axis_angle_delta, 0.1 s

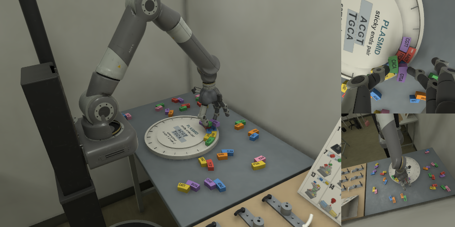R 571 34 81, 3 1 -100, 96 29 3, 44, tips 0 -34 176, 30 94 176, 0 33 178, -30 98 175. Base. Camera -64 -889 720, 37 80 -47, 88 -46 -9

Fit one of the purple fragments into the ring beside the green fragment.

position: -2.3 -1.9 0.0; rotation: 0.00 0.02 -1.00 20.5; gripper: 2.9; thumb: 0.0 1.0 -0.3; index: 0.0 0.0 0.0; middle: 0.0 -1.6 -0.4; ring: 0.0 -0.2 0.1
